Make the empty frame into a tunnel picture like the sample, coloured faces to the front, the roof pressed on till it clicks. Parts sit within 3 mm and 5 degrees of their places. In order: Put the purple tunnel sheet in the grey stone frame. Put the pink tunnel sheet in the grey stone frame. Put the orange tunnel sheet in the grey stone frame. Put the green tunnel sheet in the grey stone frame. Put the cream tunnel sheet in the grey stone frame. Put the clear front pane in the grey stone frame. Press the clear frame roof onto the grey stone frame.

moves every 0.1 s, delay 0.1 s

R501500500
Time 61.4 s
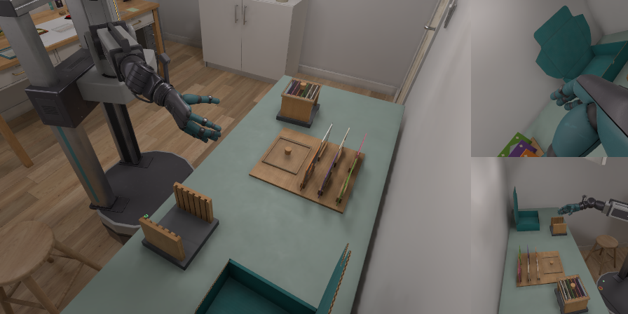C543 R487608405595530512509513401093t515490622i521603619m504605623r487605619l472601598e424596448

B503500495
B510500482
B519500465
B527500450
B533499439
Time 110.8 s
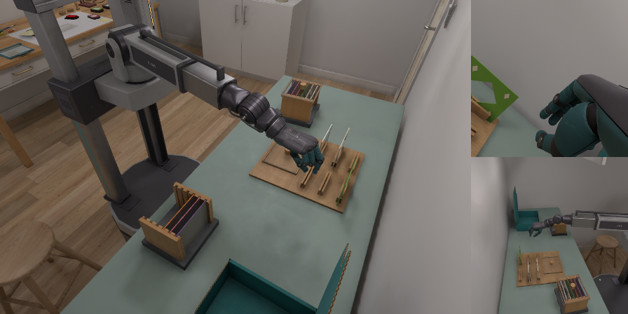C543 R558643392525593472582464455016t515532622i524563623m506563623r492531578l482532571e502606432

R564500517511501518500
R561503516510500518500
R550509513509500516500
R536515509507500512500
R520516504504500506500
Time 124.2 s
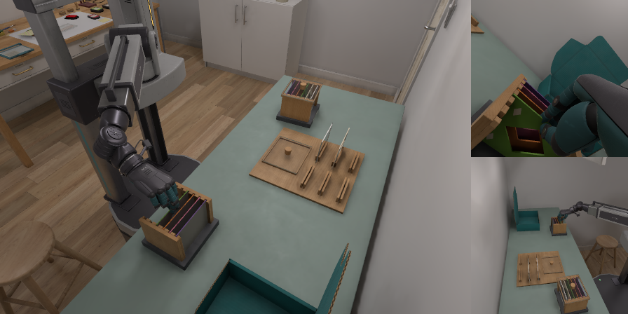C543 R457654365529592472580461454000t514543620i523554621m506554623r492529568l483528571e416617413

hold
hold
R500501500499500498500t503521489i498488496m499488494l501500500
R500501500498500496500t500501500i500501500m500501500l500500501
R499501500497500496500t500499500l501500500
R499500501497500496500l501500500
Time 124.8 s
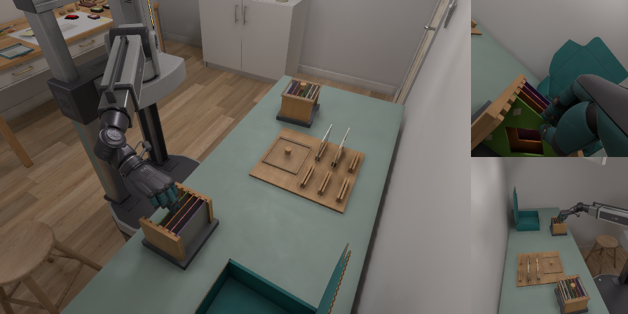C543 R457654365532589469578456455001t514541621i523557622m506557624r492529567l482528572e414618414

Rt500499499i499499500m500500499l500500499
Ri500499500m500500499
Rt500497500i500501500m500502499r500500501
Rt500497500i500502500l501500500
R500499500t500497500i499503500m500503499
R500493501t500494501i499506501m500504500r500500503l502502500
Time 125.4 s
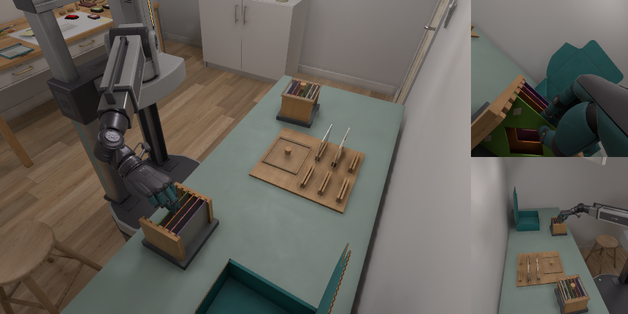C543 R457654365534589468577455455006t514538620i523559622m506559623r492529567l481528572e414619415

R500487502500499499500i500504500r500500505l501503501
R505482505498499497500i501502500r500500505
R515480509496500494500t501498501i501500500r499502506l501503502
R532484518495500491500r499502505l501502500
R546490526494500491500r499502505
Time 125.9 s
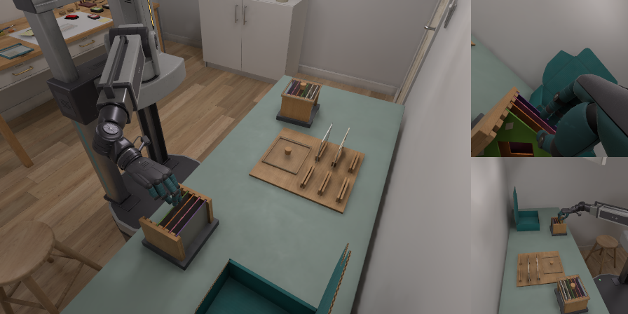C543 R461646368539585465574448457015t515532621i523563623m506563623r492529574l481531574e417616420

R554494529495500492500l501501499
R556497529496500494500
R558499526497500496500l501500499
R558500524l501500499
R558500525
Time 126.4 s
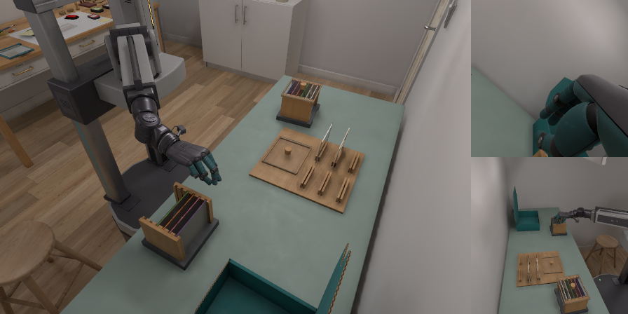C543 R489643382548578459568438461015t515532622i523563623m506563623r491531577l481532573e438618434

R556500528500500500500l502500499
R555499532501500502500
R553499535502500504500
R553499535503500506500l501501499
R553499534504499507500
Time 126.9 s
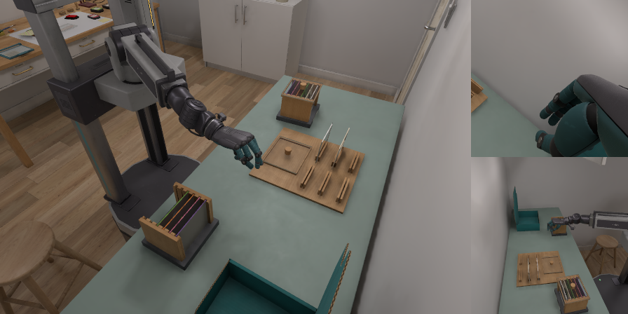C543 R518643399544580460571442460015t515532622i523563623m506563623r491531578l481532572e462616447

R555498532505499508500
R556499530506500509500l501500499
R557499529506500510500
R556499529506500511500
R556498529507500511500
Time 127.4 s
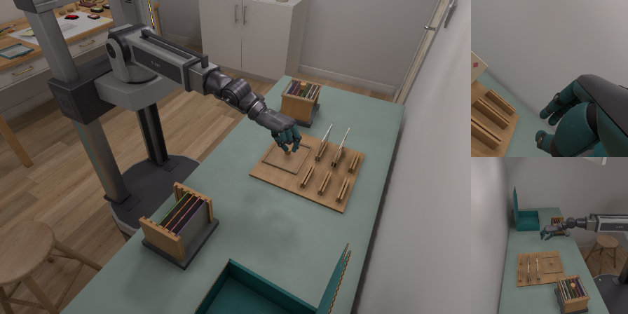C543 R546643415530590468579458456015t515532622i523563623m506563623r491531578l481532571e491608456

R557499529508500512500
R556499528508500512500
R557500528507500513500
R557501529507500513500
R554504528508499512500
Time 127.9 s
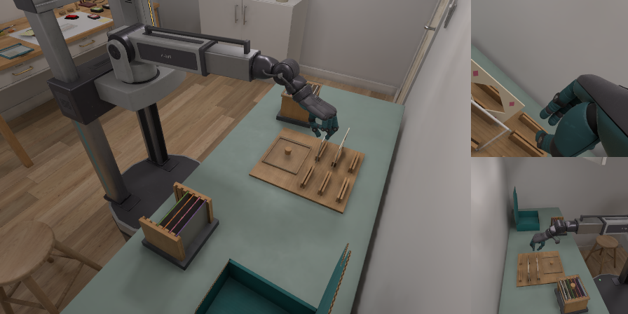C543 R575643431508598480586483451015t515532622i523563623m506563623r491531578l481532571e527599463

R544509522507499510500
R532514515505500507500
R518515508503500504500
R507513503
R501507501
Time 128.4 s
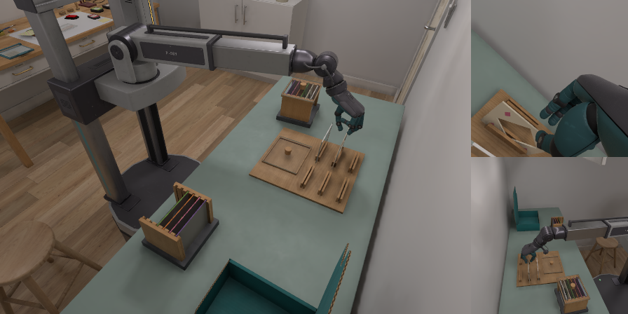C543 R593649441494599489587500450015t515532622i523563623m506563623r491531578l481532571e546600465

R500502500
R500500499
hold
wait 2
R499499498
hold
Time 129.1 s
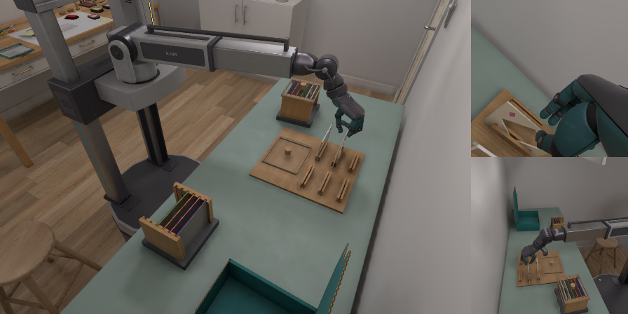C543 R593650441494599490587500451015t515532622i523563623m506563623r491531578l481532571e546601465

R499499498
hold
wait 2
R502505497
R504509495500501500500
R503511496
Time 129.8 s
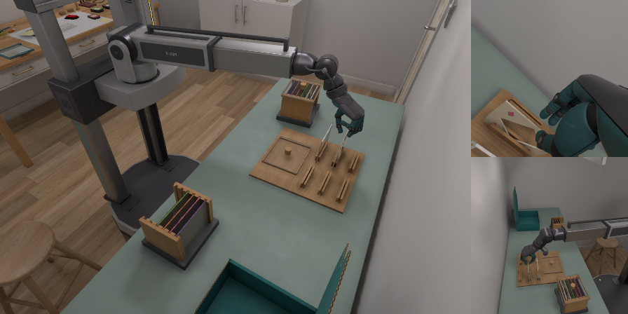C543 R593652440494599490587500450015t515532622i523563623m506563623r491531578l481532571e547602464

R501511498
R500507499
hold
hold
R499504499t500502500i500499500m500499500
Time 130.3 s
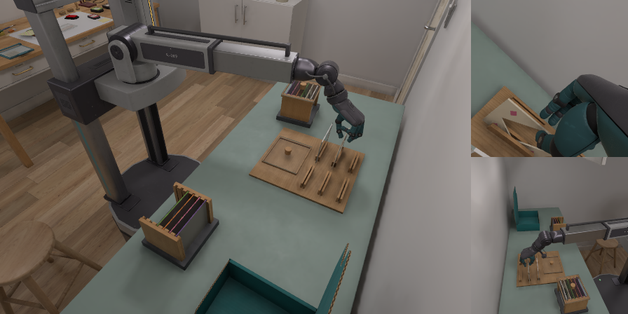C543 R594655439494599489587500450015t515532622i523563623m506563623r491531578l481532571e547605464

R499508499t500505500i500496499m500496500
hold
R500502500t500504500i500497499m500495500
Rt500504500m500495500
Rt500504500i500501500m500495500
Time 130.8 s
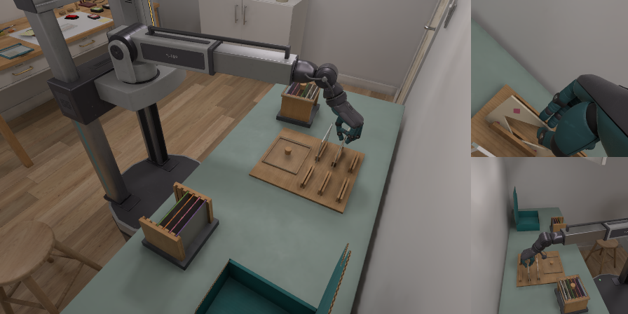C543 R594657440494599489587500450004t515538622i523559622m506556623r491531578l481532571e547607464

R500500499t500504500i500501501m500495500
Rt500504500m500496500
Rt500499500m500501500
Ri500498499m500501499
Ri500496499
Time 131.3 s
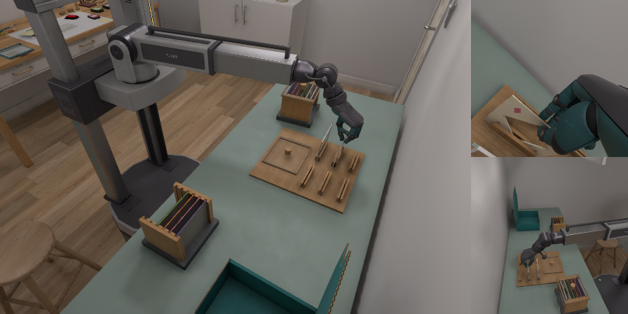C543 R594657440494599490587500450003t515538622i523559622m506555623r491531578l481532571e547607464

Ri500498500
Ri500501501
hold
Ri500498499
Ri500496499
Ri500497499
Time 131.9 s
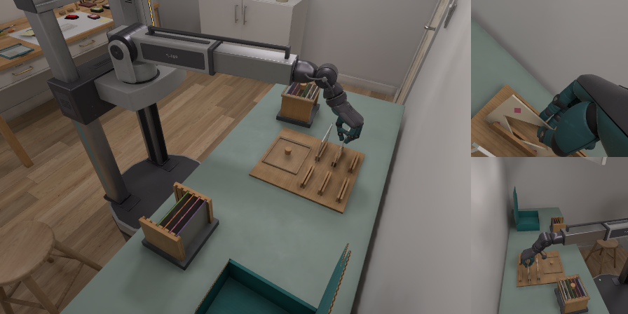C543 R594657440494599490587500450002t515538622i524556621m506555623r491531578l481532571e547607464

Ri500503501
Ri500502501
Ri500503501
Ri500498500
Ri500496499
hold
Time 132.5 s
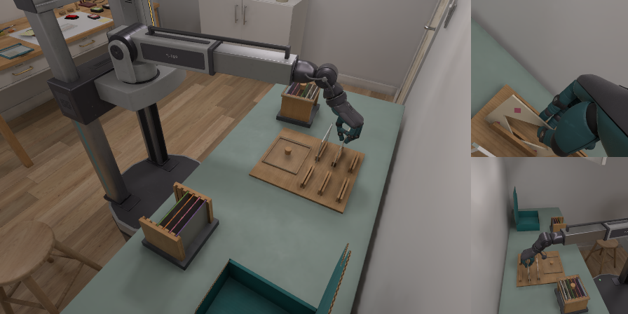C543 R594657440494599490587500450002t515538622i524556622m506555623r491531578l481532571e547607464

Ri500496499
Rt501510496i499496499m500496498r500500499
Rt504527486i497488495m499487493r500499497l502500497
Rt507540473i495481491m498480488r500499496l502499496
Rt507541471i495478490m498479487r500499496
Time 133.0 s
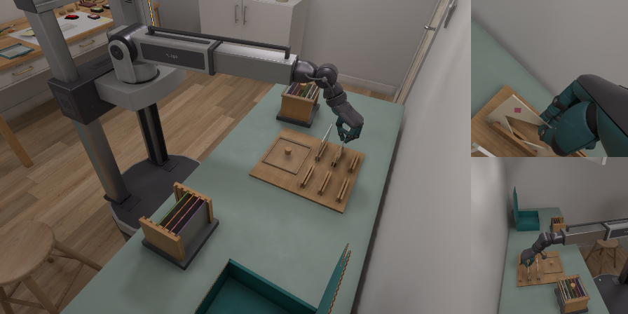C543 R594657440494599490587500450000t515542621i523553621m507553622r491530576l482532568e547607464

Rr500499496l502499496
Rt507539472m498479487r500499496l502500496
Rr500499496l503498502
hold
hold
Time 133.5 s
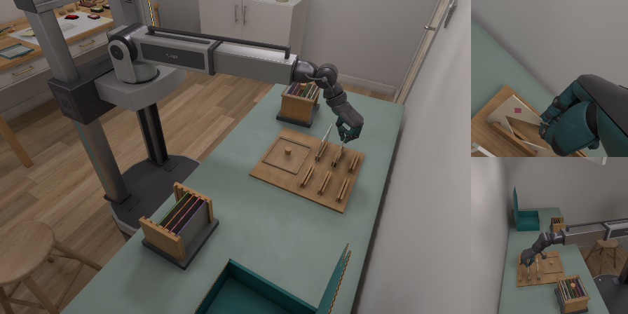C543 R594657440494599490587500450000t515542621i523553621m506553622r492529573l484528566e547607464

Rl502500505
Rl502500506
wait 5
R500496499
R500491499
R499481499
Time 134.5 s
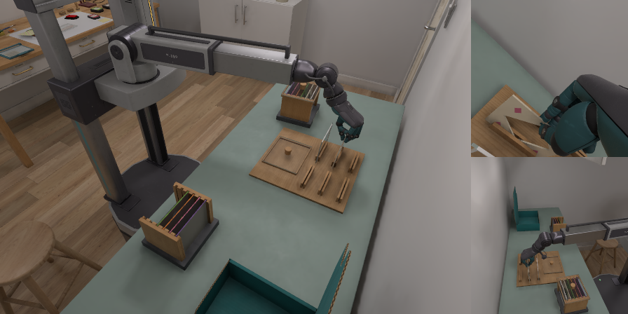C543 R594656439494599490587500450000t515542621i523553621m506553622r492529574l483527569e547605464

R498471498
R493459496
R487451493499499499500
R475451488495500492500
R464458483490500484500
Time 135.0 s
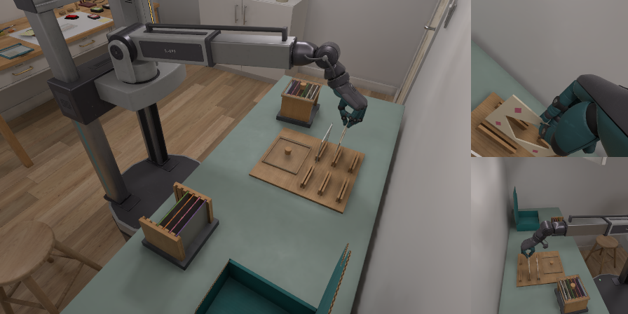C543 R586632436502599485586490450000t515542621i523553621m506553622r492529574l483527569e540589463

R454469479488500481500
R450478476489500482500
R448487475490500485500
R446492473491501487500
R446497473492501489500
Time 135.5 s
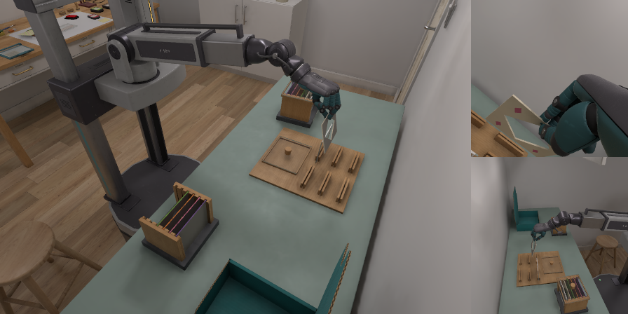C543 R561623423529590467579458455000t515542621i523553621m506553622r492529574l483527569e504591462

R446499473494501490500
R447501473495501493500
R448501472496501495500
R449501472497501498500
R449500472
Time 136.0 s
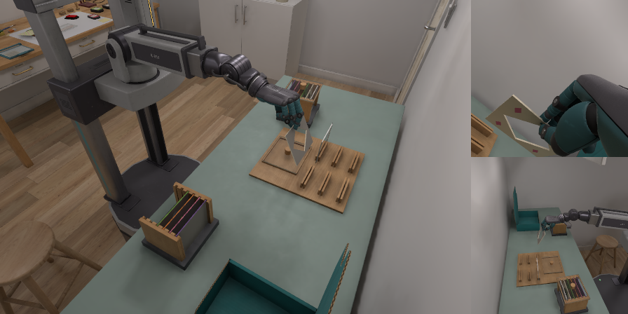C543 R536622410538584461574447458000t515542621i523553621m506553622r492529574l483527569e476597455

R450500470500501502500
R451500469500501503500
R451500469501501505500
R450500470503501507500
R449500473504501509500
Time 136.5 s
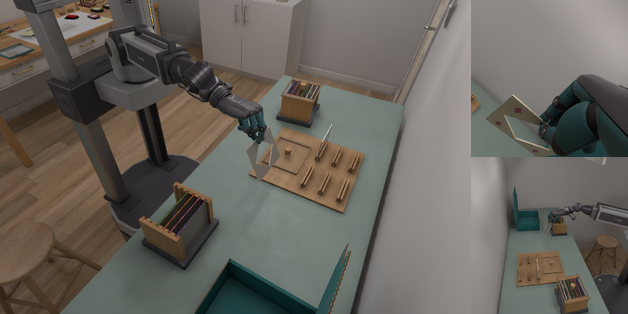C543 R509622395532586462576452456000t515542621i523553621m506553622r492529574l483527569e456595443

R448500475504501510500
R449499475505501511500
R450500473506501512500
R450500471507501514500
R451500471507500515500
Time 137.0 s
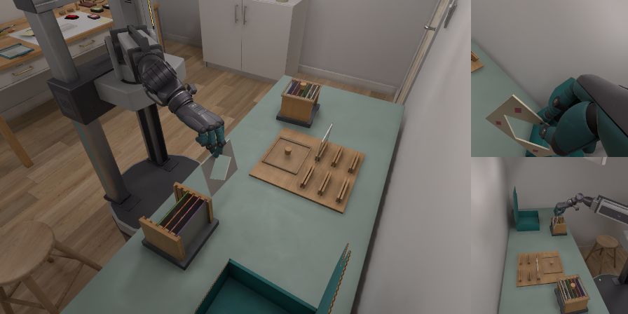C543 R481622382515594470583472452000t515542621i523553621m506553622r492529574l483527569e439587429

R451499471507500515500
R452500472507501515500
R460502476507501513500
R470503481505501510500
R480504487503501507500
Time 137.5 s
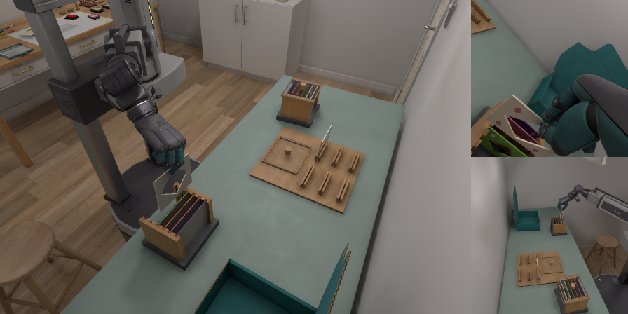C543 R457623369492598481587497450000t515542621i523553621m506553622r492529573l483527569e429580413

R489504493
R495503497500500501500
hold
hold
hold
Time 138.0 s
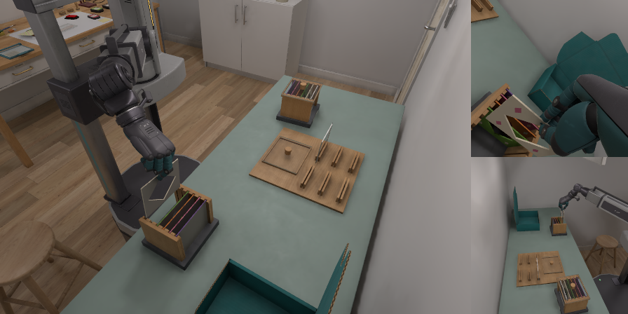C543 R454624367491598482587499450000t515542621i523553621m506553622r492529573l483527569e427580411

hold
hold
R502501501
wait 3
R501504501500500499500
R501508501501500497500
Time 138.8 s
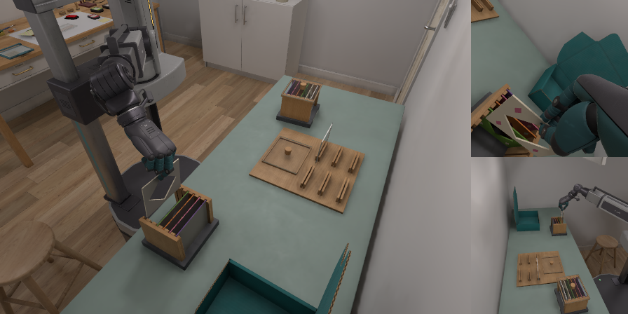C543 R455625368491598482587499450000t515542621i523553621m506553622r492529573l483527569e427581411

R501510501
R501509500500500499500
R502507501
R503505503
R503506502
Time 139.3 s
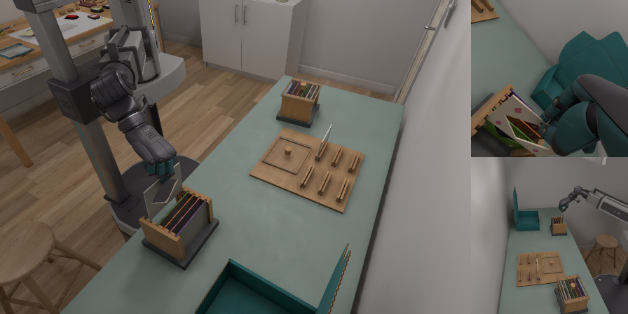C543 R455629369494598482587497450000t515542621i523553621m506553622r492529573l483527569e427585412

R501508500501500500500
R498512494504500498500
R496514491507500496500
R497510493506500496500
R499504497
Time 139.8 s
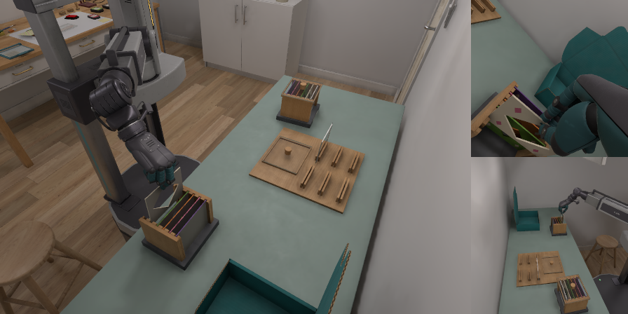C543 R454635367498599489586496450000t515542621i523553621m506553622r492529573l483527569e424589407

hold
hold
R500513500498500497500
R499526500496500493500
R499536501494500489500
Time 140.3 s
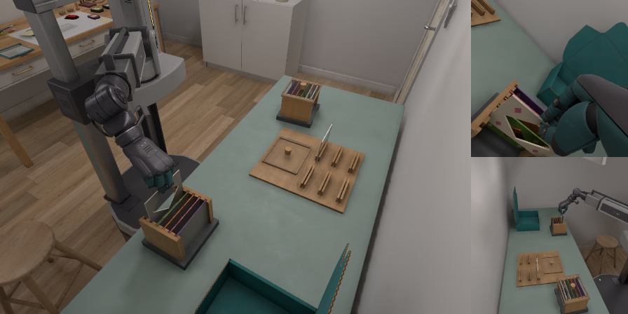C543 R454638367501599488586493450000t515542621i523553621m506553622r492529573l483527569e422595408

R499538501492500486500
R498532501490500484500
R498522501490500484500
R499512501494501490500
R500506500
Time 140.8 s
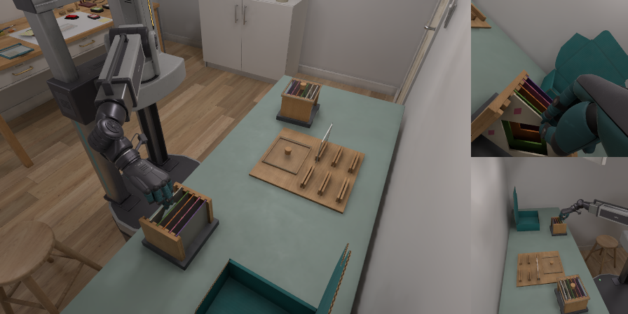C543 R453653367525593473581465453000t515542621i523554621m506554622r492529573l483527569e413615415

R501503499500500499500
hold
hold
R501501500499500498500t505531481i496483493m499483490r500500497l500501502
R500501500498500496500t502511495i499494498m500494497r500500499l500500501
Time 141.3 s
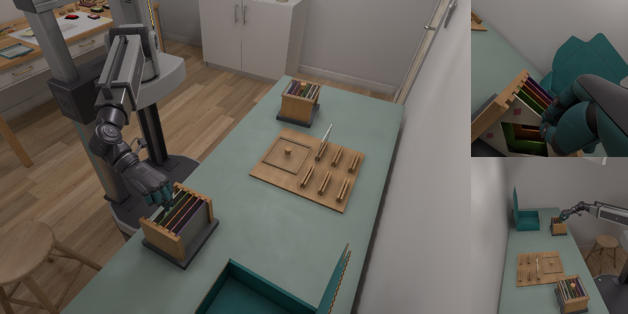C543 R453654367527593473580463453000t515542621i523554621m506554622r492529573l483527569e413616415

R500500500497500496500t500499500i499500500m500501500r500500501l501500500
R500500501497500496500i499501500r500500501l500500499
Ri499501500m500501500
Rt500500499
Rt500498499i499501500m500502499l501500500
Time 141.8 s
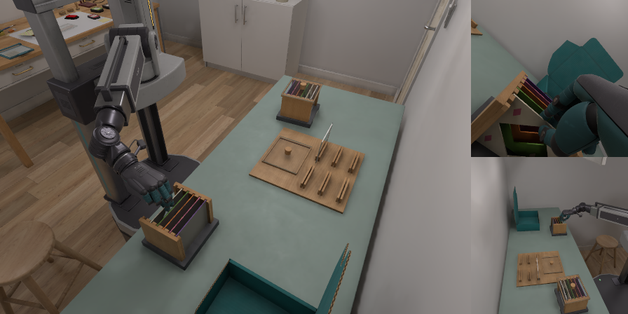C543 R453654367532590469578457454001t515540621i524557622m506556623r492530573l482527569e411618417

Rt500497500i499502501m500503499
R500499500t500496500
R499494500t500494501i500505501m500505500r500501502l501502500
R500487502500500499500i501504501r499501503l500502499
R506482505498500496500t500496501l500504501
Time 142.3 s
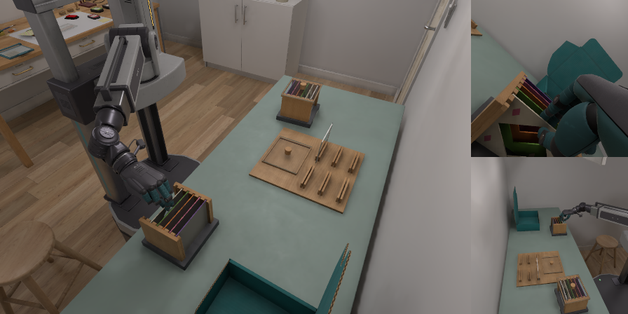C543 R452652367532590470578457454011t515535621i523561622m506561622r492530574l482528569e410616417

R514480510496500494500r499501502
R530484519494499492500r500501502l501502501
R545489526494500491500l501501500
R555494523495500492500l501501500
R559497517496500493500
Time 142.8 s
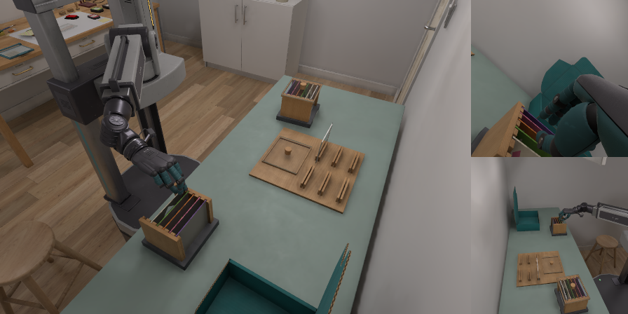C543 R470644377544582462571443459016t514532621i524562623m506563622r492531578l482531570e421616428

R560499515497500495500l500501501
R560500518l500501501
R558499522
R557499526500500501500
R555500530501500502500
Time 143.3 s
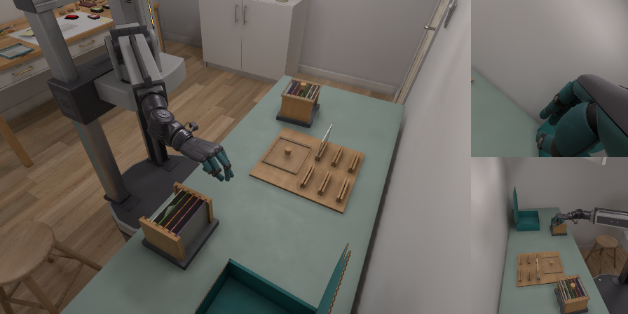C543 R497643386547579460569439460016t514532622i524562623m506563622r492532578l482532570e445617437

R553500533502499503500
R550499537503499505500
R548499541503500506500
R544498545504500507500
R541499547505499508500
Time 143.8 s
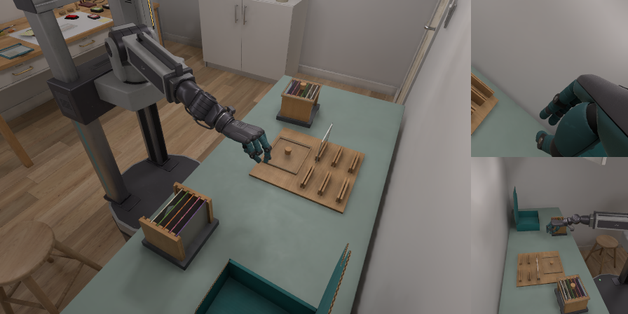C543 R524643405539584463574447458016t514532622i524562623m506563622r492532578l482532570e467613452

R542499544506499510500
R546499540507500511500
R550499535507500512500
R552499532507500512500
R554499531508500512500
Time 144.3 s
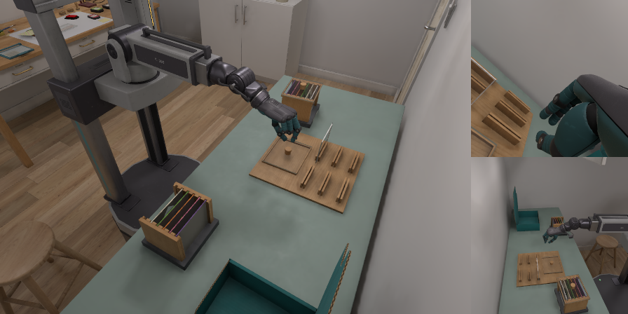C543 R547643427522594473582467453016t514532622i524562623m506563622r492532578l482532570e493604465

R554500531508500513500
R554501531508499513500
R553504530507499512500
R543509524506500510500
R530514517505500507500
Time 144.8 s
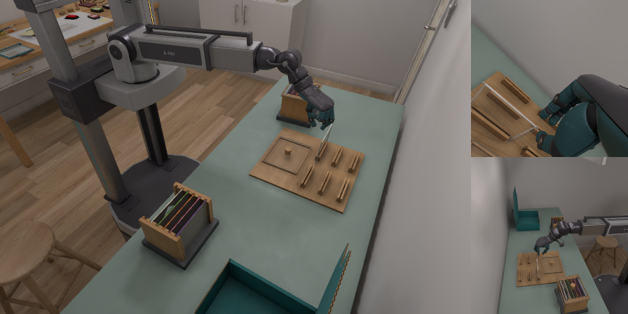C543 R576645445498599486587495450016t514532622i524563623m506563622r492532578l482532570e527598471

R517515510503500504500
R508513504
R502507500
hold
R499500499
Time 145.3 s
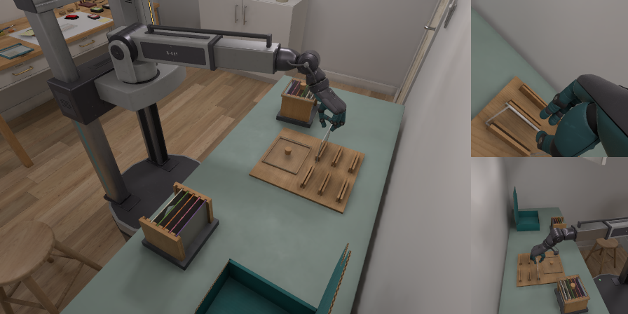C543 R580650448494599489587499450016t514532622i524563623m506563622r492532578l482532570e534601473

hold
hold
hold
R500500498
R499499497
hold
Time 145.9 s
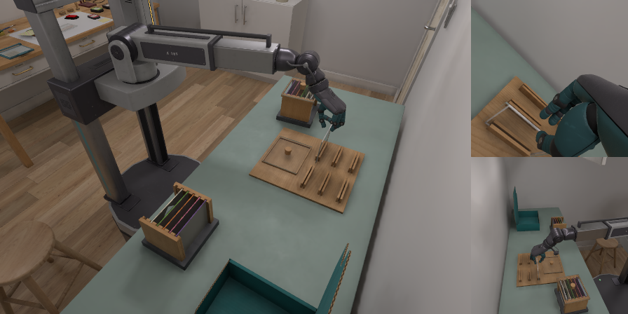C543 R580650448494599489587499450016t514532622i524563623m506563622r492532578l482532570e533601472

hold
hold
R502505498501500500500
R503510497501500501500
R503512497501500501500
R501511498
